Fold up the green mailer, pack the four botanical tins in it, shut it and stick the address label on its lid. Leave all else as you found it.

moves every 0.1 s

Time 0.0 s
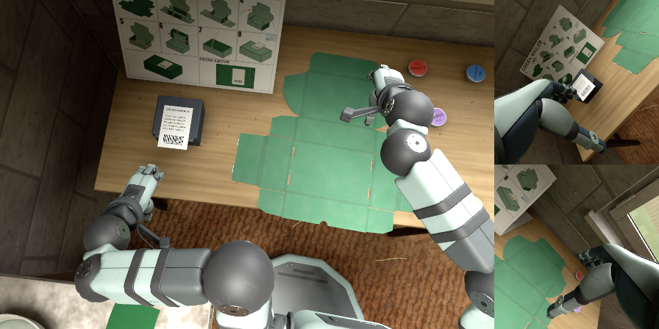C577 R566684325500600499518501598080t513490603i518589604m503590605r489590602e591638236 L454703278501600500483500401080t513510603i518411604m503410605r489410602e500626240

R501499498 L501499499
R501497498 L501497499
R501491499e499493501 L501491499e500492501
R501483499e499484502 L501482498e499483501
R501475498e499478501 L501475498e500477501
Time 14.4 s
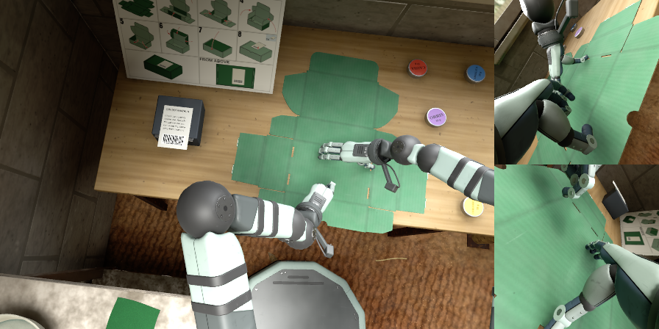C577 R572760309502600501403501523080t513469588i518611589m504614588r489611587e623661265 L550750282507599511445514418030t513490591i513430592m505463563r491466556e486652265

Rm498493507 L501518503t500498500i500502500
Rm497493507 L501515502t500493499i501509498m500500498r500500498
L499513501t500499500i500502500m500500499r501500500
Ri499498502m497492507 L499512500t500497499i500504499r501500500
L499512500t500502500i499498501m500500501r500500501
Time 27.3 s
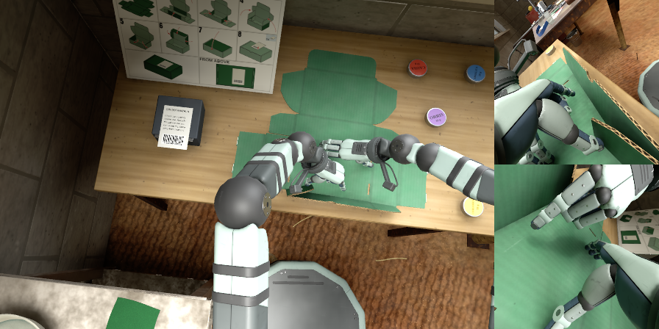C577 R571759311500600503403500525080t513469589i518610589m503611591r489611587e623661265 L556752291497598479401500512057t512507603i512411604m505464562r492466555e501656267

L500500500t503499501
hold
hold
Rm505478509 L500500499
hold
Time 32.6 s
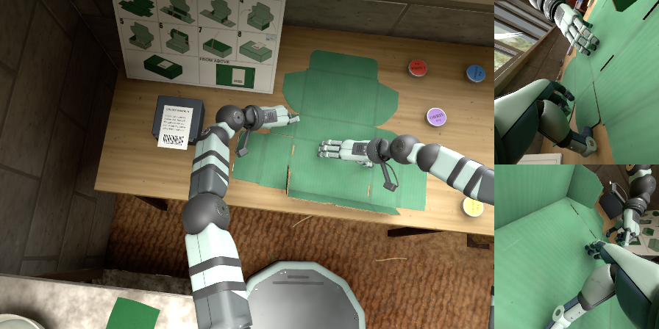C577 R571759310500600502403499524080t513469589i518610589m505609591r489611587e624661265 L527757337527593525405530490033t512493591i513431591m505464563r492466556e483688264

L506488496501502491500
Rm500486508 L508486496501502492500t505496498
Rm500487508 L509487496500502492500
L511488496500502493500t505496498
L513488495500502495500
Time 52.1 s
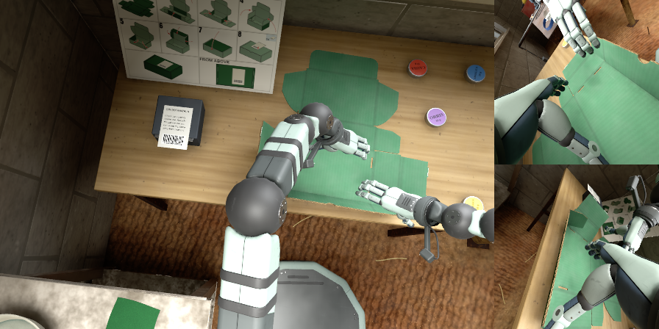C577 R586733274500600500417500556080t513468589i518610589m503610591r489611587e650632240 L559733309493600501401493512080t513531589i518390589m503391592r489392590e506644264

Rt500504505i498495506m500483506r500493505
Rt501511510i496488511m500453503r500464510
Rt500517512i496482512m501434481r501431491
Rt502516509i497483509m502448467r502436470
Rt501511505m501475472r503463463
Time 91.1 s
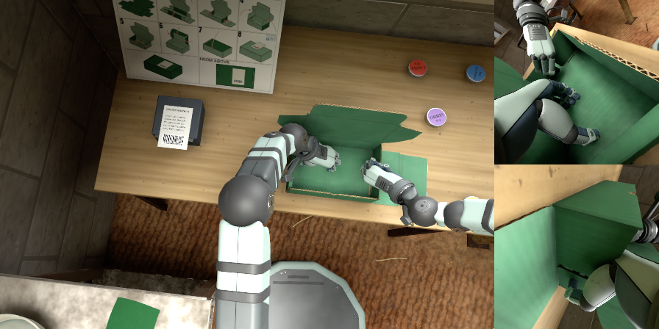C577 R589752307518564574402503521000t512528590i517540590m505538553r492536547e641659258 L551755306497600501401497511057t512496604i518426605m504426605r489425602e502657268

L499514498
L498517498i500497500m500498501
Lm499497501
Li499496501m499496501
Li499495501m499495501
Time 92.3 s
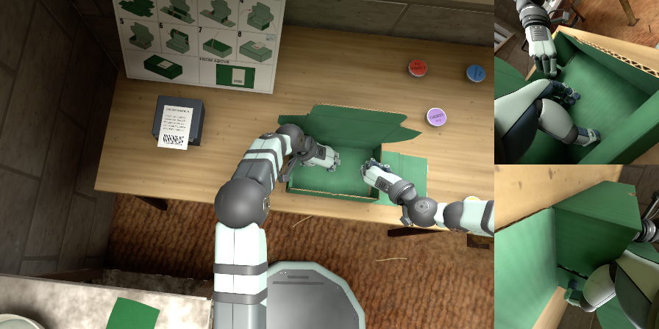C577 R589752307518564574402503521001t511526591i517541590m505539554r492536547e641660258 L551756306501600501401501512058t512497604i518426605m504426605r489425602e501660268

Rt500495499i499504501
Rt501492500i498511501m500500502r500499504 Li498493500m499493501
Rt502489500i498515501m500498507r500498505 Li498492500
Rt502490500i498512501m500499504r500498506 Lm499493502
Rt502493499m500500505r500499505
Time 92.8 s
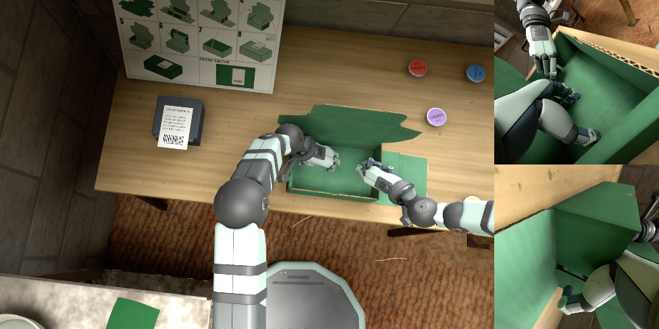C577 R589752306518564574402503521021t514513590i514556592m505537558r492534553e641660258 L551756306501600501401501512059t513497604i518425606m503424605r489425602e501660268

Rm500499504
Rt501499500i500501500 Li498492499
Rt501500500r500500501
Rt501501500
Rt501502500 L500516498499499505500
Rt501503499 Li498491499
Rt501503499
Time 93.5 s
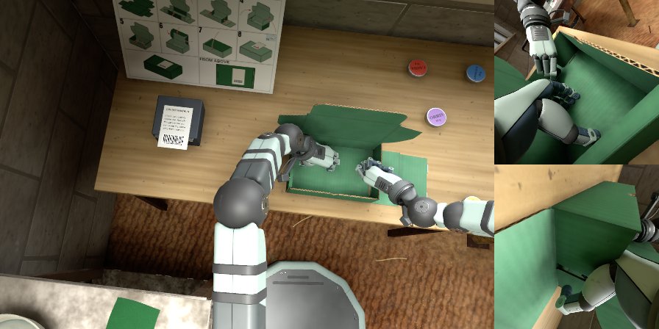C577 R589752306518564574402503521021t516513590i514558592m505536562r492534555e641660258 L551756306501600500401501512060t513497604i518425606m503424605r489425602e501660268

Rt500503499 Lt499500500
Li501502500m498492502
Rt499501500 Lt499496500i501500500m498494502
Lt499490501i501504501m499499502
Rt499500501 Lt500484500i501508501m499501501
Rt499500501 Lt500482500i501510501m499502501
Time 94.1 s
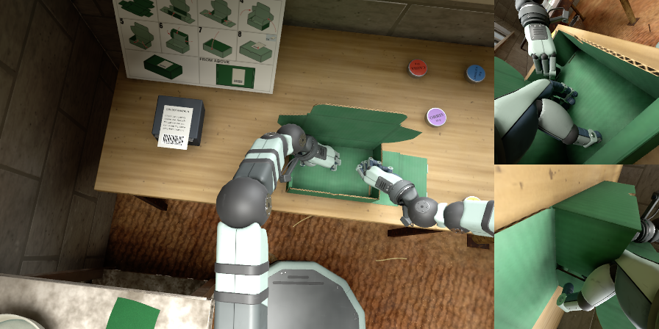C577 R589752307518564574402503521018t515516590i514558592m505536562r492534555e641660258 L552756306500600501401500512064t513499604i516417605m504426604r489425602e502660268

Rt498500501 Lt500482500i501510502
Lt500486500
Lt500491500i501508501m499500501
Lt500495500i501506501m499499501
L497516497t500497500i501505501
Lt500498500
Lt500499500m499498501
Li501504500
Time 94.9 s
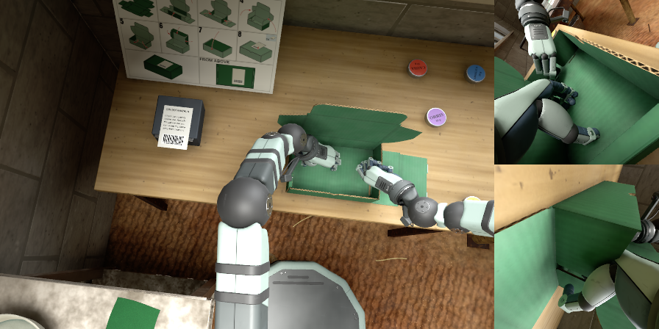C577 R589752307518564574402503521018t513516591i514558592m505536562r492534555e641660258 L552756306499600501401499511059t513495604i517418605m504427604r489425602e502660268

Lt499500500
Rt501500500
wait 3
Lt500500501
hold
Li501503501m499497502
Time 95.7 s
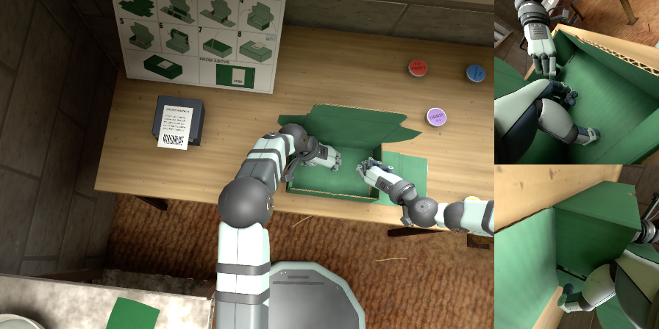C577 R589752307518564574402503521018t514516591i514558592m505536562r492534555e641660258 L552756306499600501401499511060t513496605i517418604m504428604r489425602e502659268

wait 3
Lt500498500i501504501
Rt500499500
hold
hold
Lt500499500
hold
Rt500501500 Li501503501
R497492501
R491472502 Lt499500500
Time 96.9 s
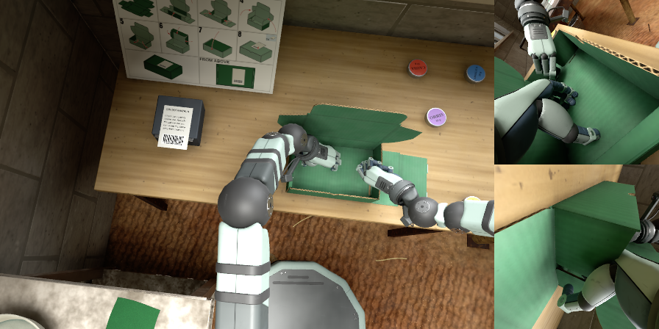C577 R589751306518564574402503521018t514516591i514558592m505536562r492534555e641659258 L552756306499600501401499511059t513496605i517418605m504428604r489425602e502659268

R488458503497501502500
R493457503491503505500
R502463501486505508500t500503500i500501500e508460479
R513469498484506509500i500499499e515468475
R521478493483505509500e520477474
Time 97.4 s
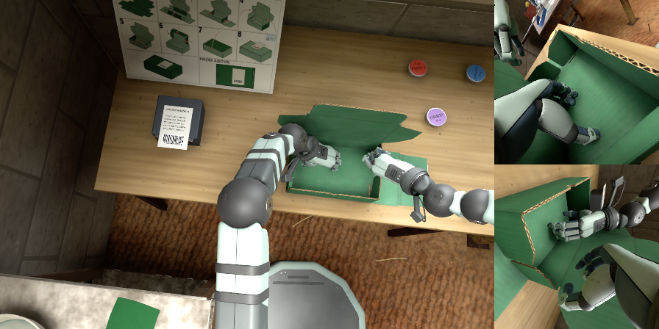C577 R587733307516575564403498525017t514518591i514558592m505536562r492534555e643639249 L552756306499600501401499511059t513495604i517418605m504428604r489425602e502660268

R527491490483505508500i500500499e522488477
R531500489483505508500t499498500i499504501
R533504489484505509500i499505501
R533505488484506509500
R532506488484506508500t500497500i500504500
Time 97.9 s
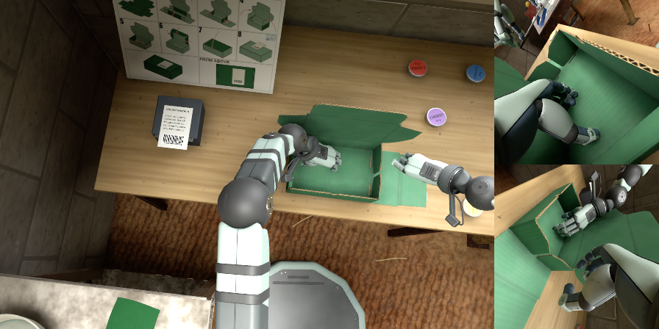C577 R604731299506593535407492537019t513517591i514562592m505536562r492534555e655636238 L552756306499600501401499511059t513496604i517418605m504428604r489425602e502660268

R531510491483505508500
R528517494483505508500t500496500i500504500
R523526498485505508500t500498500i500502500
R519534501487504507500t499496500i499504500
R517541503491503505500i499502500
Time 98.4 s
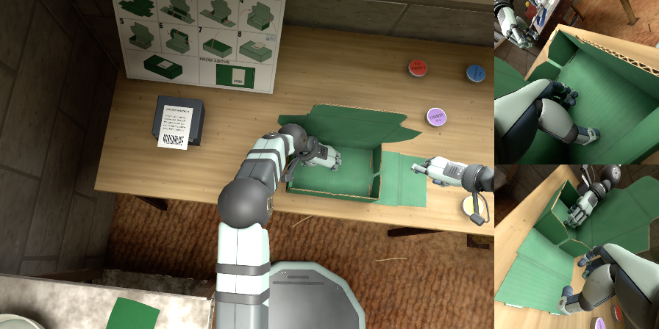C577 R617741295494599508412491547026t513513591i513566592m505536562r492534555e661645237 L552756306499600501401499511059t513496604i517418605m504428604r489425602e502660268

R517546504t499496500i499503499
R514540503499501500500t500498500
R508522501i500502500
hold
hold
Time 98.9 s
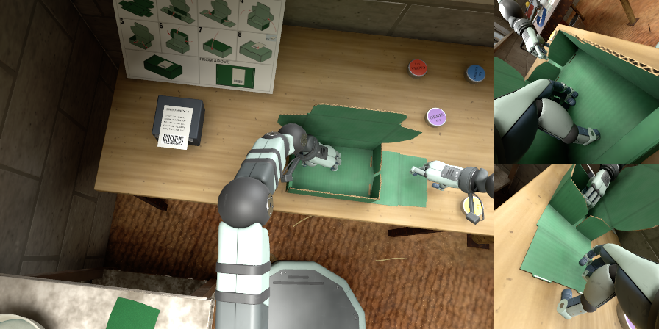C577 R623756296492600505413491549030t513510591i513570591m505536562r492534555e661656242 L552756306500600501401499511060t513496604i517419605m504428604r489425602e502660268

hold
R499500501
hold
R497500502
hold
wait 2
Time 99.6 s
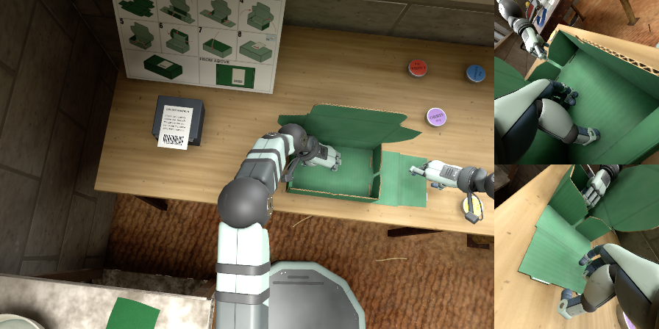C577 R622756296492600505413491549031t513510591i513570591m505536562r492534555e661656242 L552756306500600501401499511060t513496604i517419605m504428604r489425602e502660268

R499508505500497500500
R498514508500495500500
R490511508
R485504504
R487502501501500505500
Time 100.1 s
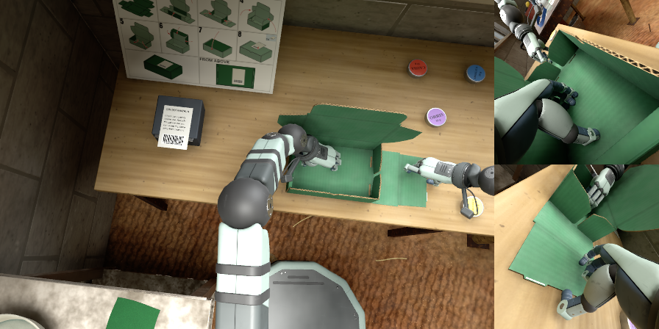C577 R620759299493600505411492546032t512508591i513570591m505536562r492534555e658659246 L552756306500600501401499511059t513496604i516419605m504428604r489425602e502660268

R492500501504500510500
R494499500506500512500
R494498500506499512500t503504500
R494497500505499512500
R494496501505500512500t504505499
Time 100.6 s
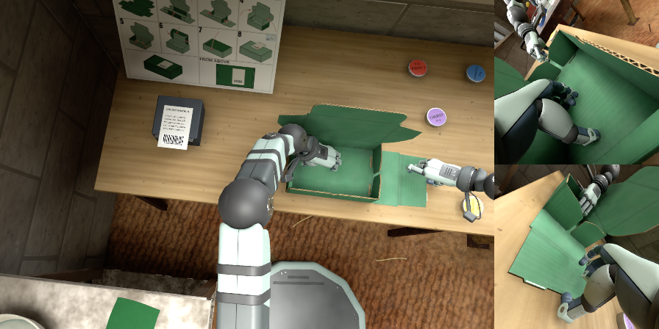C577 R619757299476596512414473544034t510506592i513570591m505536562r492534555e663664242 L552756306500600501401500511059t513496604i517419605m504429604r489425602e502660268

R493494501505500510500t504506499
R493492501504500508500
R492489501503500506500t504507498
R491488501503500506500t504508497e506504493
R490488501503500506500t504508497e507505493
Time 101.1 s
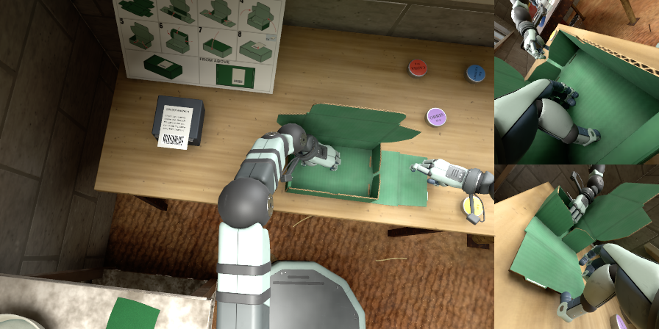C577 R619754299466593518418462542034t511506592i513570591m505536562r492534555e666667238 L552756306500600501401500511060t513497604i517420605m504429604r489425602e501660268

R490489501503500506500t504508496 Lt500499500
R491490501502500506500
R497492500502500504500t499498501 Lm500496501
R498491500502500503500t498495502
R497490500501500502500t498495501
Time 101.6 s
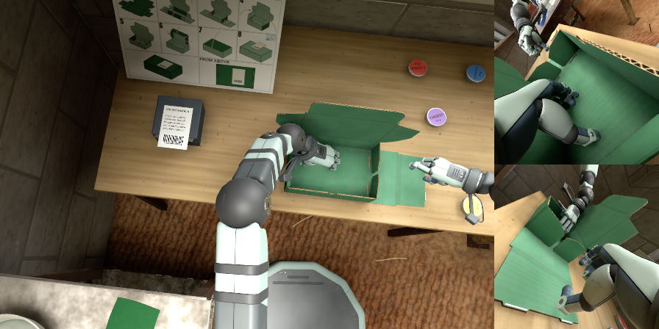C577 R615748299458588522421453540028t514512590i513570591m505536562r492534555e668668235 L551756306500600501401500511060t513497604i517420605m503429604r489425602e501660268

R497489501500500502500
R496489501500500502500
R495489501501500502500
R494488502501500502500
R493487502
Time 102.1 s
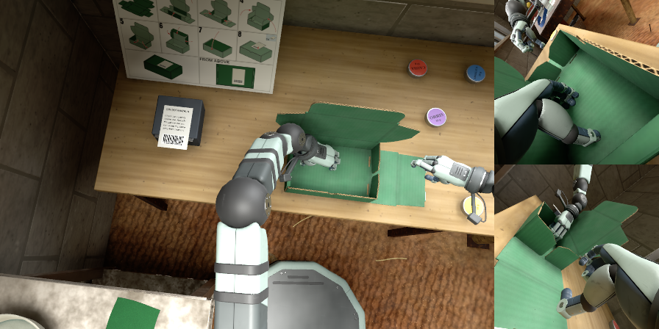C577 R614742299455587523423450539030t513510591i513570591m505536562r492534555e669666234 L551756306500600501401500511060t513497604i517420605m503429604r489425602e501660268

R491485502500500501500
R489484501500500500500
R487483502500500499500
R484482503499500498500
R482482503499500498500
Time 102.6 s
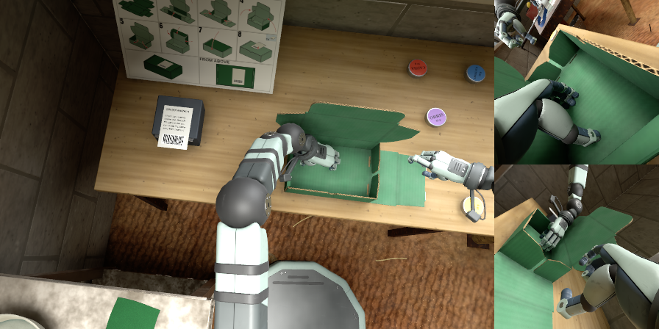C577 R608733300456587523423450539030t513510591i513570591m505536562r492534555e669660233 L551756306500600501401500511060t513497604i517420605m503429604r489425602e501660268

R487489502
hold
hold
hold
hold
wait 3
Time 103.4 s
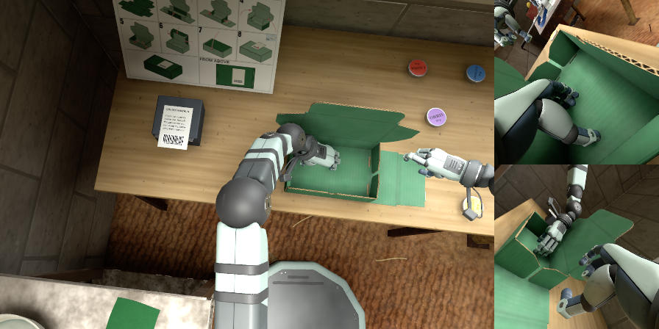C577 R604730301457587523422451540030t513510591i513570591m505536562r492534555e668657234 L551756306500600501401500511060t513497604i517420605m504429604r489425602e501660268

R511510500496500494500
R521520499493500488500
R524525499492500485500
R524526499492500484500
R523526499492500484500
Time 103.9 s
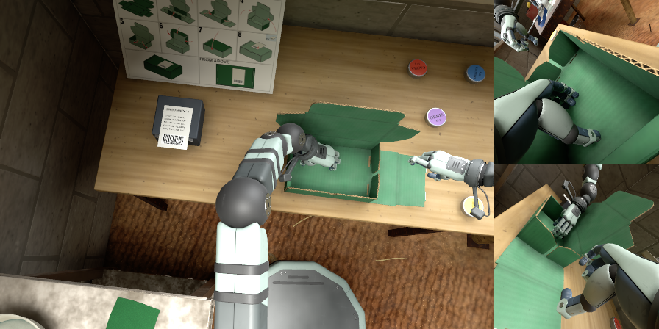C577 R614740300474596513415471544030t513510591i513570591m505536562r492534555e665654236 L551756306500600501401500511060t513497604i517420605m504429604r489425602e501660268

R521528499493500485500
R514535499494500488500
R507540500496500492500
R502534501498500496500
R500523501
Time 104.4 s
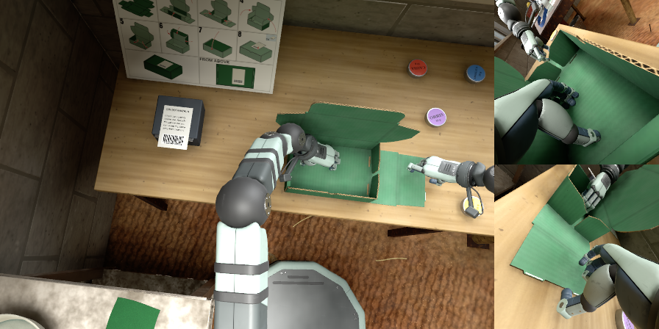C577 R621756299492600504411491545030t513510591i513570591m505536562r492534555e659658245 L551756306500600501401500511060t513497604i517420605m504429604r489425602e501660268

R494511501
R489505501e498505503
R485505502t500499500
R486505501
R488503501502500506500
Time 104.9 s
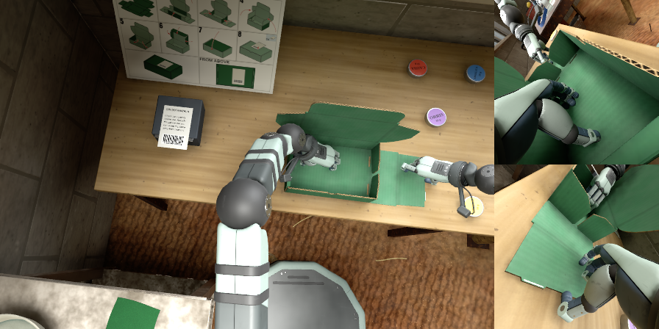C577 R618759300494600505411492546034t511506591i513570591m505536562r492534555e658659246 L552756306500600501401500511060t512498604i517421605m503429604r489425602e501660268

R491501500504500510500
R493500500505500512500t504505500
R493499500505499513500t505506500
R493498500506499513500t505507499
R493497500506499513500
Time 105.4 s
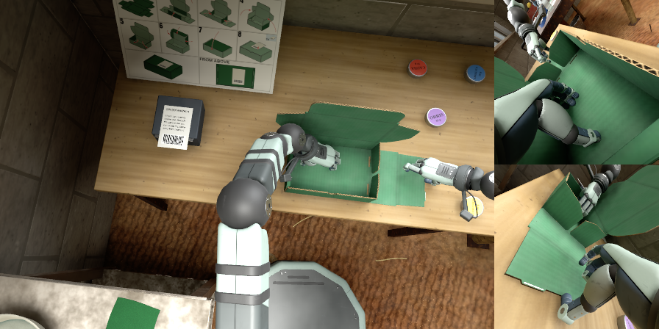C577 R618757299477597513414474544035t510505592i513570591m505536562r492534555e663665242 L552756306500600501401500511060t513498604i517421605m503429604r489425602e501660268

R492495501504499511500t505508499
R490494501503499508500t506508498
R490492501503500506500
R489490501502500505500t506509497
R490490501502500505500t506509497
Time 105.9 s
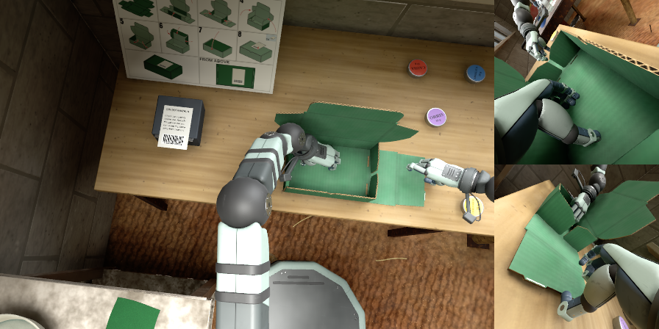C577 R618755300467593517418463543032t511508592i513570591m505536562r492534555e666668239 L552756306501600501401501511059t513498604i517424605m503428605r489425602e501660268

R490491501502499505500t506508497
R490492500502499505500t505506497
R490493500502500505500
R489493500502500505500
R489494500t504502499
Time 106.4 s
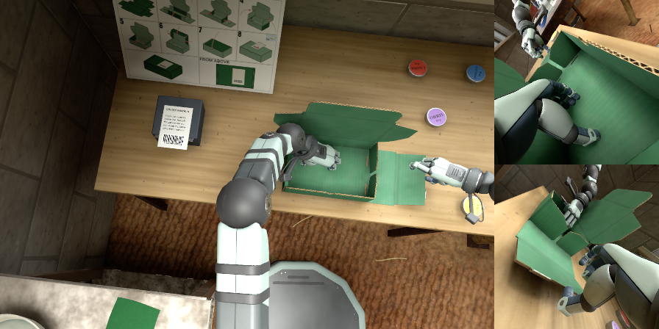C577 R617750300462590521420456541027t513513590i513570591m505536562r492534555e667668237 L552756306501600501401501511058t513497604i517426605m503427605r489425602e501660268

R489494501501499504500t504501499
R490494501t504500499
R490493500501500503500t504500499
R490493500501500503500t504499499
R491493500
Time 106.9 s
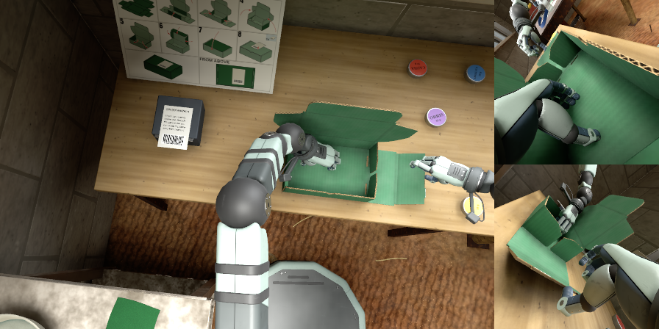C577 R615747300459588522421453540028t514512590i513570591m505536562r492534555e668667236 L551756306501600501401501511058t513497604i517425605m503427605r489425602e501660268

R492494500500500503500t504498500
R493493500t503498500
R493492499500500502500t502497500
R493491500501500502500
R493491500t501498499
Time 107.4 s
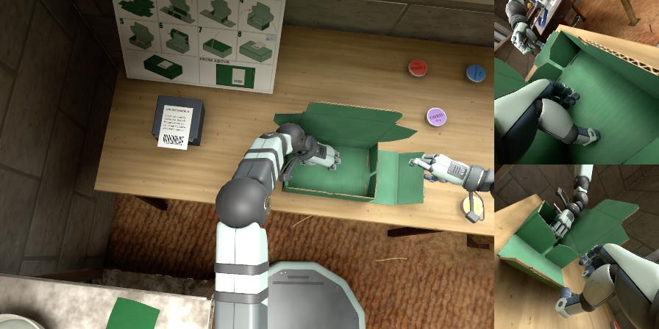C577 R613743300456587522422451539030t515510591i513570591m505536562r492534555e668666235 L551756306501600501401501511058t513496604i517425605m503426605r489425602e501660268

R493490500501500502500
R493489500
R491489500t500499499
R490487501499500500500
R489486501
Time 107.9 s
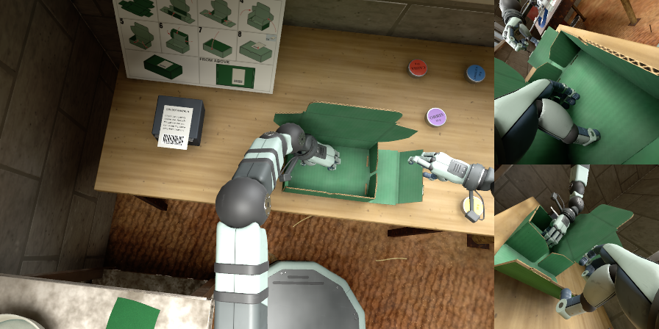C577 R610738300455586524423449539031t514509591i513570591m505536562r492534555e669662234 L551756306501600501401501511058t513496604i517425605m503426605r489425602e501660268

R487485502499500499500t500499499
R486486502
R486487502499500499500
R490492501
Rt500500499
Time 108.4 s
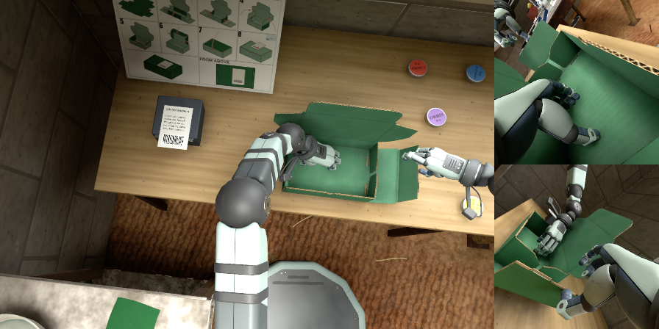C577 R604730301457587522422451540031t513509591i513570591m505536562r492534555e667657234 L551756306501600501401501511058t513496604i517425605m503426605r489425602e501660268

hold
hold
R482493504500500498500e495495505
R464486506499500497500
R454485507498500497500
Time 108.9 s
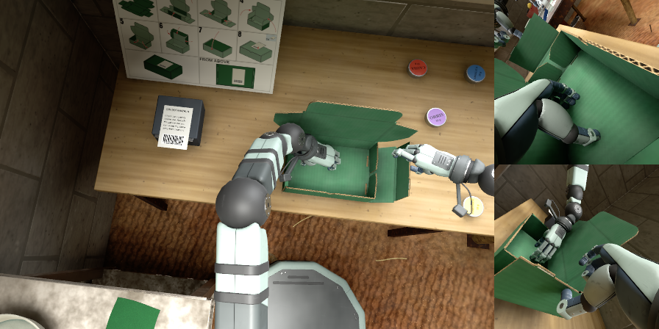C577 R595727302459589521421454540031t513509591i513570591m505536562r492534555e665655236 L552756306501600501401501511058t513496604i517425605m503427605r489425602e501660268

R453491507498500496500
R456498507498500496500
R462504506
R469507504499500498500
R476508503499500498500
